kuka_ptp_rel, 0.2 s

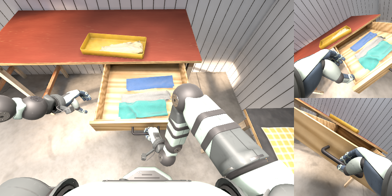R joints 81 -17 8 108 -16 84 -3, 360 6 764, 25 41 -88, 96 4 29, 0, tips 12 34 103, 18 49 105, 3 42 104, -10 42 102. L joints 139 87 32 133 40 16 -45, 417 258 984, 1 -37 -93, -100 0 -1, 50, tips 13 -8 105, 18 -70 105, 3 -71 105, -11 -71 102. Torso joints 791. Base. Head 0 58. Camera 124 3 1509, 53 0 -85, 0 -100 0

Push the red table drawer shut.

R: PTP_REL {A1 0.01, A2 0.04, A3 0.02, A4 -0.05, A5 0.01, A6 -0.09, A7 -0.01}
R: SET_thumb({thumb_x 0.0, thumb_y -0.9, thumb_z 0.8})
R: SET_index({index_x 0.4, index_y 0.4, index_z 0.9})
R: SET_ring({ring_x 0.0, ring_y -0.9, ring_z 0.0})
L: PTP_REL {A1 -0.06, A2 -0.13, A3 -0.04, A4 -0.10, A5 -0.12, A6 -0.04, A7 0.01}
L: GRIP(49.6)
SET_base({forward 1.0, left 0.0, turn_left 0.01})
